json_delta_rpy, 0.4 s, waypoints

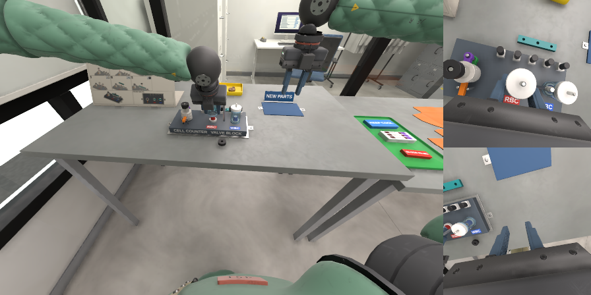R 583 -330 1023, 0 0 -100, -25 -97 0, 34. L 650 -69 937, 48 -12 -87, -25 -97 0, 38. Camera 142 -17 1228, 71 -12 -69, -17 -99 0

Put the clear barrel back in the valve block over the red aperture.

{"right": {"position": {"x": -0.1, "y": -0.2, "z": 0.0}}, "left": {"position": {"x": -0.3, "y": -0.1, "z": -3.4}, "grip": 0.29}}
